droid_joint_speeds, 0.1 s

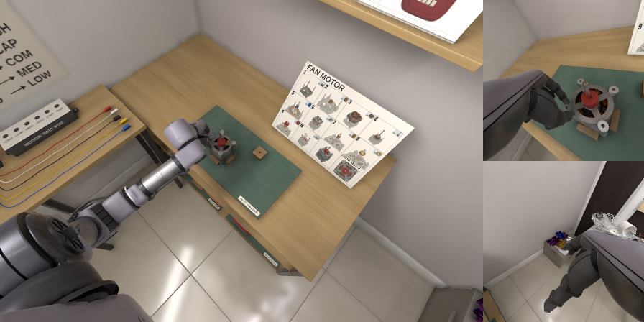R joints -3 7 135 -21 -100 67, 403 -362 247, 31 13 -94, 38 -92 0, 96, tips 15 -12 123, 26 105 124, 5 106 125, -16 106 122, -40 102 103. L joints -7 29 106 6 -71 62, 448 449 102, 10 -18 -98, -67 -74 7, 4, tips 16 -33 124, 22 -60 125, 5 -44 63, -12 -42 56, -28 -39 51. Torso joints 480. Base. Head 43 63. Camera 206 43 833, 33 31 -89, 68 -73 0

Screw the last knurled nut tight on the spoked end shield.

[0.00, 0.00, 0.00, 0.00, 0.00, 0.00, 0.00, 0.000, 0.000, 0.000, 0.000, 0.000, 0.000, 0.000, 0.000, 0.000, 0.000, 0.000, 0.000, 0.000, 0.000, 0.000, 0.00, 0.00, 0.00, 0.00, 0.00, 0.00, 0.90, -0.001, 0.025, 0.002, 0.001, -0.025, 0.002, 0.000, 0.000, 0.000, 0.000, 0.000, 0.000, 0.000, 0.000, 0.000, 0.000, 0.000, 0.000, 0.00, 0.00, 0.00]
